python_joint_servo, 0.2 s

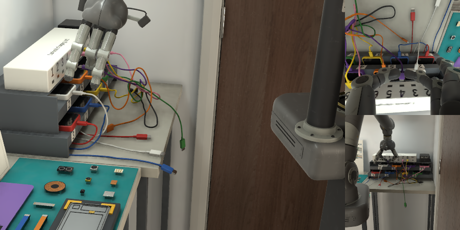R joints -63 25 2 93 -10 59 -117, 302 571 1008, 0 22 -98, -95 30 7, 8, tips 0 -17 159, 30 94 176, 0 14 160, -30 95 177. Torso joints 708. Base. Camera -944 607 1415, 90 -17 -39, -17 -99 4
arm.servo_j([-1.105, 0.432, 0.029, 1.629, -0.170, 1.028, -2.037])
arm.gripper.move(0.008)
arm.move_thumb(0.000, -0.017, 0.159)
arm.move_index(0.030, 0.094, 0.176)
arm.move_middle(0.000, 0.014, 0.160)
arm.move_ring(-0.030, 0.095, 0.177)
torso.move(0.708)
base.move(0.000, 0.000, 0.000)

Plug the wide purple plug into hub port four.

arm.servo_j([-1.110, 0.462, 0.036, 1.585, -0.215, 1.062, -2.088])
arm.gripper.move(0.000)
arm.move_thumb(0.000, -0.001, 0.148)
arm.move_middle(0.000, -0.009, 0.145)
